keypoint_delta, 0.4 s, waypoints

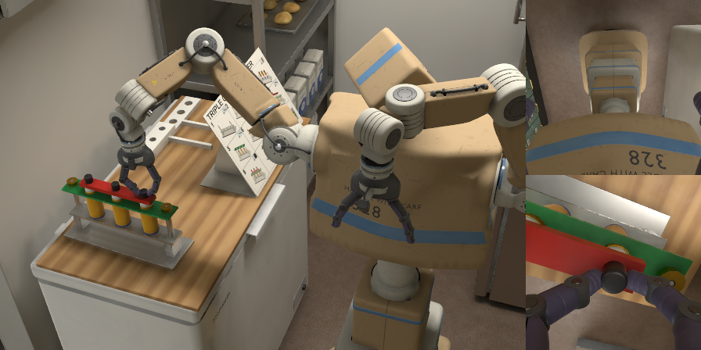R -370 1164 1403, 1 100 0, 99 -1 -12, 14, tips 0 -15 145, 0 15 146. L 167 956 1009, 1 100 0, -93 0 36, 126, tips 0 75 146, 0 -74 147. Base. Camera 1390, -3 63 78, 100 5 0

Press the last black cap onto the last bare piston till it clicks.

R501498500512500498485500501t500531481i500455468 L502500500499499500499499500 B500500500
